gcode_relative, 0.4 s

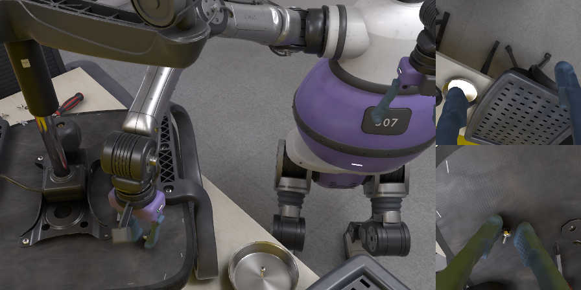R 575 -540 193, 3 -1 -100, -35 -94 0, 16. L 373 -52 342, 0 0 -100, 0 100 0, 100. Camera 1040 -377 895, -71 -4 -70, -6 100 1

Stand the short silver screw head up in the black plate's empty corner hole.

T1 G91 G1 X0.3 Y0.0 Z-1.0 A0.4 B1.6 C0.4 S16.3
